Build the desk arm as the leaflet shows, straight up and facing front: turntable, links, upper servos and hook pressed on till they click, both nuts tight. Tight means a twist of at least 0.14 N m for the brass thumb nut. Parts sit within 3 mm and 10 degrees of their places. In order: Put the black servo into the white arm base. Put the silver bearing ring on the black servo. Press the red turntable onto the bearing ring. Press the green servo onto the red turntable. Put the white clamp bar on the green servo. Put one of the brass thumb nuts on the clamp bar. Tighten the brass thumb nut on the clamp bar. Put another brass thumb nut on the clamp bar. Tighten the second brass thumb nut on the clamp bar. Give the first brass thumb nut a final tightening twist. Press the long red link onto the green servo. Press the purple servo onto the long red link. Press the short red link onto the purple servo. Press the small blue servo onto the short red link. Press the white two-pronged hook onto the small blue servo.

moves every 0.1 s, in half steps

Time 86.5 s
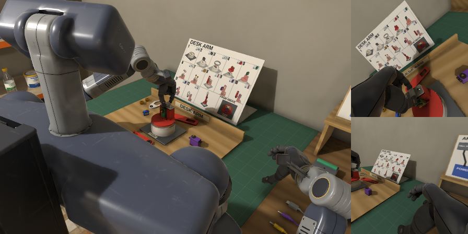C533 R570624385465580550544467584068t515505624i524589625m506588625r490540566l478539559e548646288 L496626476502600500432501426010t515470625i516434626m507455562r490457556l478458551e408614449

Lt500507500i500497500m500501506r500502504l500501503
Lt500506500i499500500r500503505l501502506
Lt500502500m500500506r500501506
Lt500499500i500501500m500500506l500500502
Lr500499503l500500502
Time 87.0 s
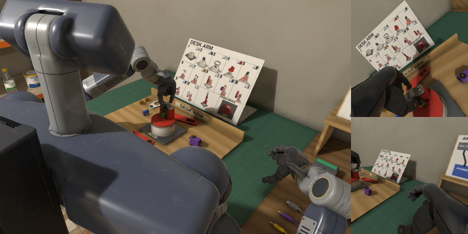C533 R570624385465580550544467584068t515505624i524589625m506588625r490540566l478539559e548646288 L496627476502600500432501426017t515476625i515432626m507457571r490459563l478461556e408614449

Lr500500502l501501502
L497496500m500500502r500500502l501501503
L496492499
L497484497r500501501
L498474499e502482504
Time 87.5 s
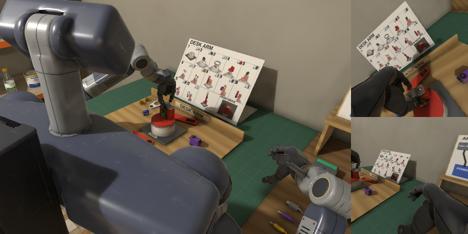C533 R570624385465580550544467584068t515505624i524589625m506588625r490540566l478539559e548646288 L495625476502600500432502426016t515475625i515432626m507457574r490459566l479461559e409613449

L498464499e503476505
L497458497e503472505
L497466497
L498482499
hold
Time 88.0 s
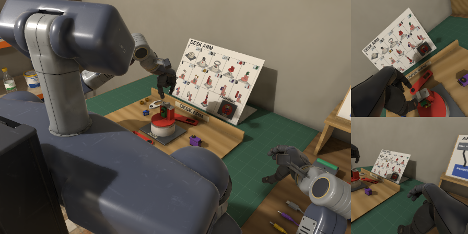C533 R570624384465580550544467584068t515505624i524589625m506588625r490540566l478539559e548646288 L495617476502600500432502426016t515475625i515432626m507457574r490460566l479461559e410607450

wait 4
L497500497
hold
L497500500
hold
hold
L490506518500494500500t500501500i500499500
